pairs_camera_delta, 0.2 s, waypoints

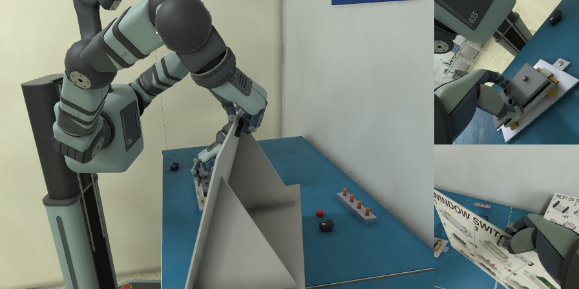R 37 -38 588, -11 58 81, 98 22 -3, 0, tips 12 32 104, 18 42 105, 3 42 105, -10 41 103. L -21 97 1057, 5 93 35, 99 -10 11, 51, tips 12 -7 105, 20 -71 105, 5 -71 105, -8 -36 47. Base. Camera 517, -6 -94 -35

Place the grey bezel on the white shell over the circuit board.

R: position x=+0 y=-1 z=+0 grip=+1 thumb thumb_x=+1 thumb_y=+27 thumb_z=-14 index index_x=-2 index_y=-19 index_z=-11 middle middle_x=+1 middle_y=-5 middle_z=-3 ring ring_x=+0 ring_y=-4 ring_z=-2 | L: position x=-1 y=+2 z=+2 rotation rx=-0.9 ry=-0.3 rz=-0.5 grip=-15 thumb thumb_x=+1 thumb_y=-14 thumb_z=-1 index index_x=-1 index_y=+7 index_z=-1 middle middle_x=+0 middle_y=+7 middle_z=-1 ring ring_x=+0 ring_y=+0 ring_z=+0 | base forward=+0 left=+0 turn_left=+0.0
